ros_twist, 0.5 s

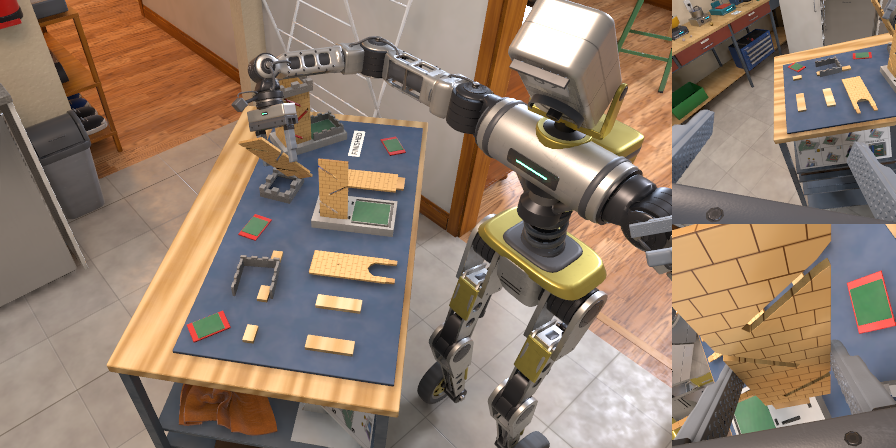R 399 -466 201, 21 56 -80, 44 -78 -43, 69. L 201 267 404, 68 -63 -38, -74 -54 -40, 110. Base. Camera 911 470 1001, -42 -59 -69, -81 59 0

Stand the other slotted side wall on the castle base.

right_twist: {linear: {x: -0.141, y: -0.009, z: -0.032}, angular: {x: 0.03, y: -0.68, z: 0.20}}
right_gripper: {position: 0.059}
left_twist: {linear: {x: 0.000, y: 0.000, z: 0.000}, angular: {x: 0.00, y: 0.00, z: 0.00}}
left_gripper: {position: 0.110}
cmd_vel: {linear: {x: 0.000, y: 0.000}, angular: {z: 0.000}}
